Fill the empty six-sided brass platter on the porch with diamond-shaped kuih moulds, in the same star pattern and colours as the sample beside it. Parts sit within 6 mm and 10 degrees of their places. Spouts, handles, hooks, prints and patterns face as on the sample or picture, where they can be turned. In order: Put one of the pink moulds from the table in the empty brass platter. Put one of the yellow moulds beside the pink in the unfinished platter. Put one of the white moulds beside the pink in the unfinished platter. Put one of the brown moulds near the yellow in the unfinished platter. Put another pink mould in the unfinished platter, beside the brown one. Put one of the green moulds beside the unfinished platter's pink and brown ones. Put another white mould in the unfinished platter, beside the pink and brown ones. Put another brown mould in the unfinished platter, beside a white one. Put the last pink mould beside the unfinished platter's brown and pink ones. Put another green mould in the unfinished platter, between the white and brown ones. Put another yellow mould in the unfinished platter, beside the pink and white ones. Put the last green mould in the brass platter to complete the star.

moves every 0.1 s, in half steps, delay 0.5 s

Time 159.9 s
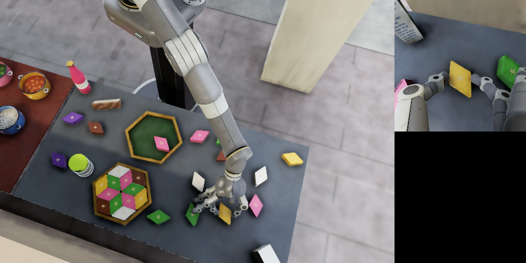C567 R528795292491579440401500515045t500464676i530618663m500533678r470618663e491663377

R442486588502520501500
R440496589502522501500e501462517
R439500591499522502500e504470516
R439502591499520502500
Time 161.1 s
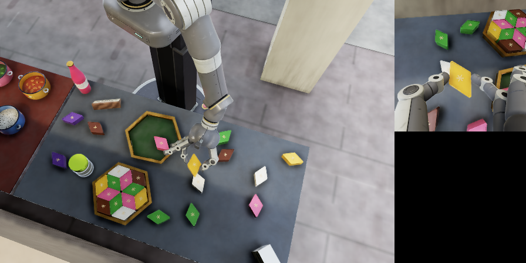C567 R497777339472580447412501548045t500464676i530615665m500533678r470615665e492628387

R457528563502514501500e510528493
R475530539502510501500e509532490
R487526517e505528489
R496516505
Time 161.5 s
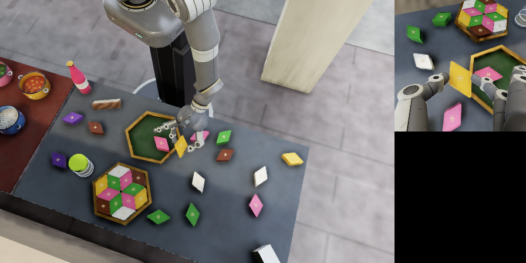C567 R484778358464580452420501561045t500464676i530615665m500533678r470615665e494625390

hold
hold
hold
R498500499498502499500
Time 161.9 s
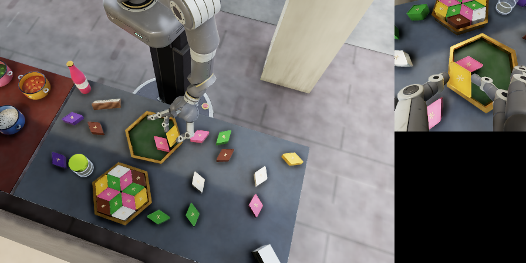C567 R476784370460580456426500568045t500464676i530615665m500533678r470615665e497630389

R499504498
R501510498
R500514500
R498514499
R498514499
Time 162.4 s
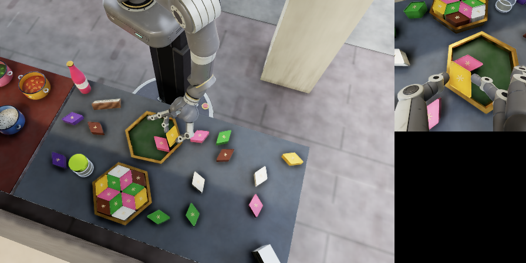C567 R476785370459580456426500568045t500464676i530615665m500533678r470615665e497632388

R498516499
R500516500
R500518500
R501520498
